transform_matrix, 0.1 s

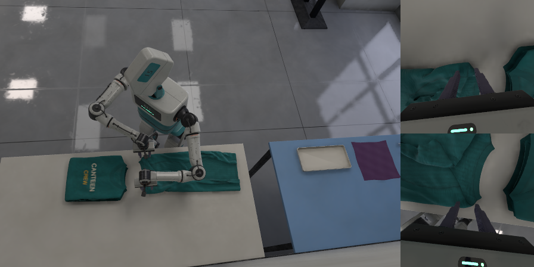R 305 98 852, 0 0 -100, 69 -72 0, 46. L 461 251 847, 0 0 -100, 69 -72 0, 45. Base. Camera 737 612 2587, -41 -17 -90, -59 80 12
right matrix: 0.725 0.689 0.002 0.305 0.689 -0.725 0.002 0.098 0.003 0.000 -1.000 0.852; gripper: 0.046
left matrix: 0.723 0.690 0.004 0.461 0.690 -0.723 -0.001 0.251 0.002 0.003 -1.000 0.847; gripper: 0.045
base: 0.000 0.000 0.000

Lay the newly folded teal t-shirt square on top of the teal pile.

right matrix: 0.725 0.689 0.001 0.304 0.689 -0.725 -0.001 0.099 0.000 0.002 -1.000 0.837
left matrix: 0.723 0.691 0.005 0.461 0.691 -0.723 0.000 0.252 0.003 0.004 -1.000 0.834
